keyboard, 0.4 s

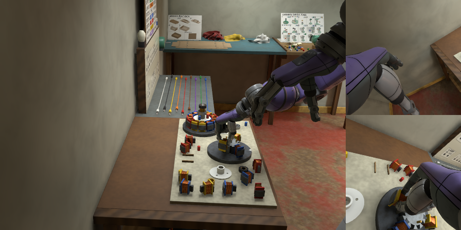R 195 595 1148, -1 100 1, -81 -1 59, 7, tips 15 31 124, 16 60 126, 7 45 62, -10 43 56. L 225 269 628, 0 100 0, 100 0 0, 96, tips 15 12 123, 21 -106 124, 4 -106 125, -13 -107 122. Base. Camera 684, 0 39 92, 100 -1 0

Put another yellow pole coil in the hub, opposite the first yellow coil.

R> d1 f9 x7 thumb 2 0 0 ring 0 1 0
